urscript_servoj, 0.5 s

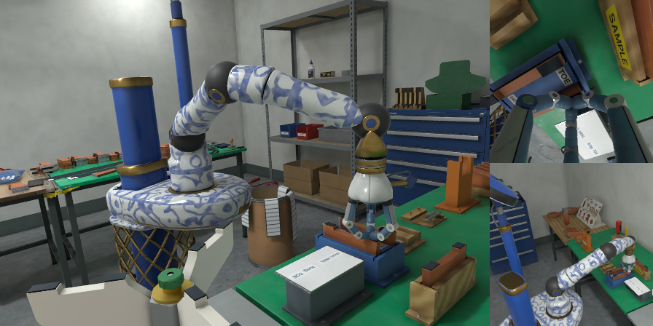R joints 34 60 47 70 137 -68 -86, 633 -96 93, 0 0 -100, 17 -98 0, 0, tips 0 -8 133, 7 4 133, -7 4 133. Torso joints 515. Base. Camera 787 -804 431, -53 82 -22, 85 53 -8
servoj([0.5872, 1.0457, 0.8174, 1.2146, 2.3878, -1.1817, -1.4994])
rq_move(255)
set_thumb([0.000, -0.008, 0.133])
set_index([0.007, 0.004, 0.133])
set_middle([-0.007, 0.004, 0.133])
set_torso([0.515])
set_base([0.000, 0.000, 0.0000])

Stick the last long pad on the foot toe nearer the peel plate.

servoj([0.5806, 1.0704, 0.8084, 1.2081, 2.3784, -1.1698, -1.4977])
rq_move(239)
set_thumb([0.000, 0.007, 0.121])
set_index([-0.013, -0.008, 0.114])
set_middle([0.013, -0.007, 0.115])
set_torso([0.514])
set_base([0.000, 0.000, 0.0001])
